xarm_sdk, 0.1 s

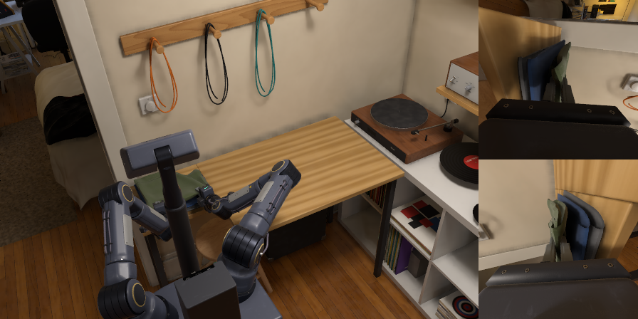R 607 -244 845, 96 10 -26, -26 -2 -97, 8. L 617 -59 845, 96 -11 -26, 26 -3 97, 10. Base. Camera -846 162 2173, 72 -31 -62, -45 -89 -9
right.set_servo_cartesian([606.7, -244.1, 845.2, -105.0, 0.2, -84.0])
right.set_gripper_position(63)
left.set_servo_cartesian([616.6, -59.3, 845.1, 105.0, -0.1, 83.5])
left.set_gripper_position(79)
base.move(0.0, 0.0, 0.0)

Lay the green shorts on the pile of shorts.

right.set_servo_cartesian([603.3, -243.7, 842.6, -106.0, 0.0, -84.1])
right.set_gripper_position(2)
left.set_servo_cartesian([613.8, -58.4, 842.1, 106.0, 0.1, 83.7])
left.set_gripper_position(3)
base.move(0.0, 0.1, 0.0)
